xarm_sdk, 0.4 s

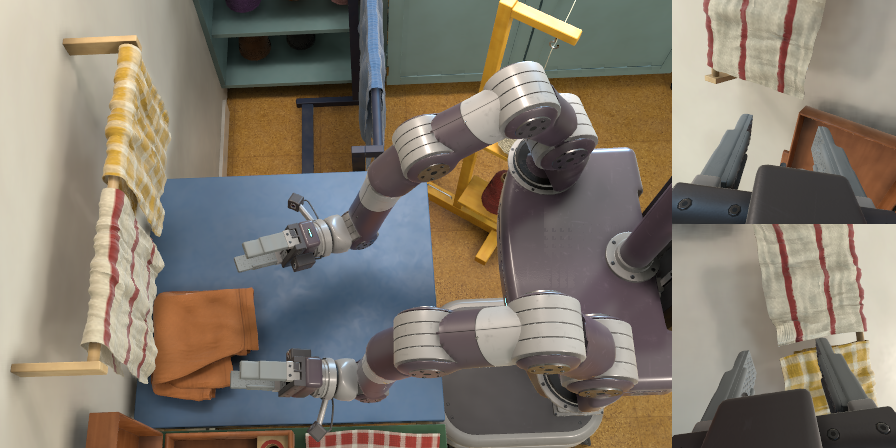R 598 -35 1047, 88 34 34, -36 0 93, 60. L 600 173 1051, 93 1 38, 38 0 -93, 60. Base. Camera 399 440 2246, 3 -40 -91, -100 3 -5
right.set_servo_cartesian([597.8, -34.5, 1047.3, 69.8, 7.3, 108.6])
right.set_gripper_position(547)
left.set_servo_cartesian([599.9, 173.4, 1050.5, -67.7, 0.1, -89.6])
left.set_gripper_position(541)
base.move(0.0, 0.0, 0.0)

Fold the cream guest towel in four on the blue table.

right.set_servo_cartesian([602.3, -34.0, 1050.6, 68.1, 7.8, 108.4])
left.set_servo_cartesian([606.1, 173.1, 1053.8, -65.9, 0.2, -89.6])
base.move(-0.1, 0.0, 0.0)
